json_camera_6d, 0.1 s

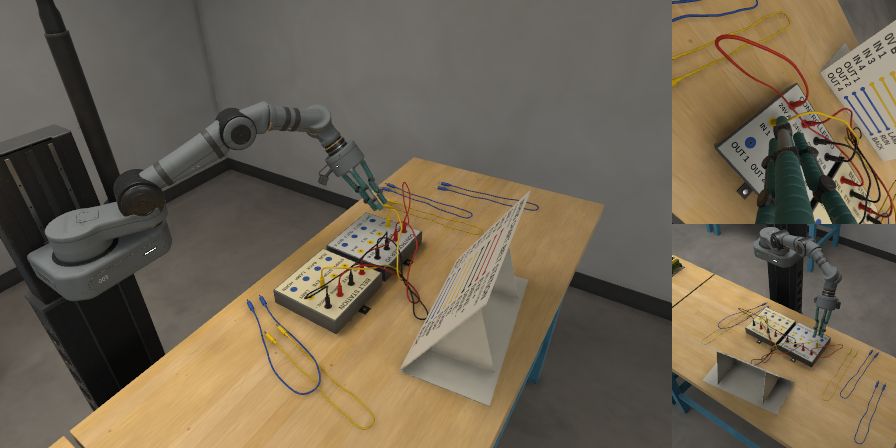R 125 -59 1349, 60 77 24, 69 -33 -65, 24. Base. Camera 832, -5 -83 -56
{"arm": {"position": [0.125, -0.059, 1.349], "rotation": [0.419, -0.548, 0.724, 0.685, -0.332, -0.648], "gripper": 0.024}, "base": [0.000, 0.000, 0.000]}

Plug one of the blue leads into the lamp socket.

{"arm": {"position": [0.106, -0.090, 1.325], "rotation": [0.452, -0.537, 0.713, 0.707, -0.272, -0.653], "gripper": 0.024}, "base": [0.000, 0.000, 0.000]}
